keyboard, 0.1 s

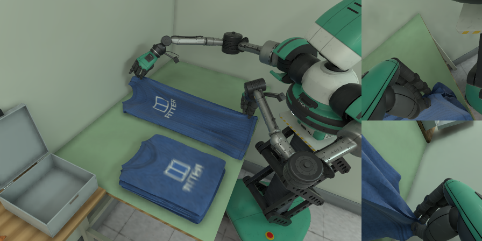R -158 648 1126, -41 89 18, -50 -5 -86, 2, tips 15 28 123, 21 46 124, 4 44 124, -12 46 121, -27 87 110. L 358 650 867, 0 100 -1, -36 0 -93, 1, tips 15 -35 125, 23 -52 126, 2 -51 126, -12 -47 121, -28 -69 109. Base. Camera 792, 5 63 77, 100 -8 0

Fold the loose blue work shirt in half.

R> a3 r8 s7 x2 L> a2 r7 s6 x1
